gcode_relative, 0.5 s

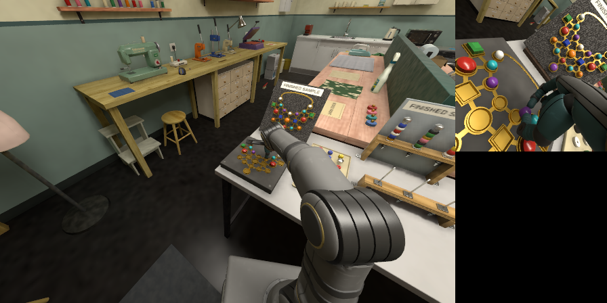R 549 62 56, 1 0 -100, 95 -32 0, 5, tips 14 26 91, 17 49 92, 5 38 53. Base. Head 8 42. Camera 39 171 528, 73 10 -68, 14 -99 0

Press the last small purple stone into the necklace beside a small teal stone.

G91 G1 X0.0 Y0.3 Z-6.7 A0.0 B0.0 C0.0 S0.0
M100 (thumb) 1.7 5.4 -4.2
M100 (index) 0.9 -5.2 -4.4
